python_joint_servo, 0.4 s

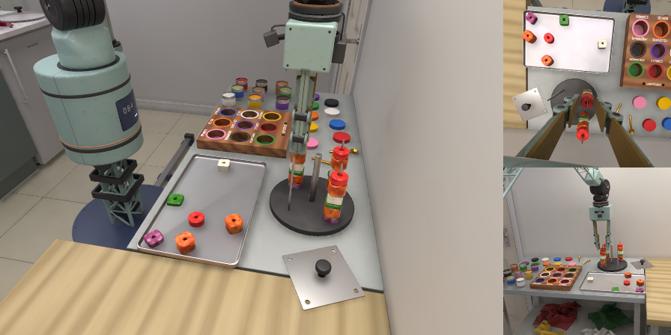R joints 27 41 94 0 46 -22, 767 -373 1009, 0 0 -100, 8 100 0, 42. Torso joints 153. Camera 768 -981 1365, -14 79 -59, 98 18 1
arm.servo_j([0.469, 0.711, 1.633, 0.002, 0.798, -0.389])
arm.gripper.move(0.042)
torso.move(0.153)

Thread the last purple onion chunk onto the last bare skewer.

arm.servo_j([0.503, 0.658, 1.644, 0.000, 0.838, -0.582])
arm.gripper.move(0.037)
